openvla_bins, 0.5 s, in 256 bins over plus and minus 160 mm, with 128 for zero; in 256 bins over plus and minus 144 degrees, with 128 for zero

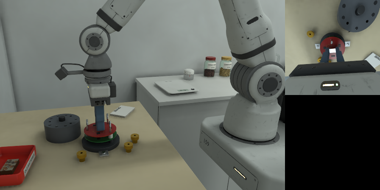R -116 78 649, -1 95 32, -27 -31 91, 21. Base. Camera 343, 1 -95 -32

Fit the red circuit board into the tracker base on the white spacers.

129 128 128 128 128 128 83 128 128 128
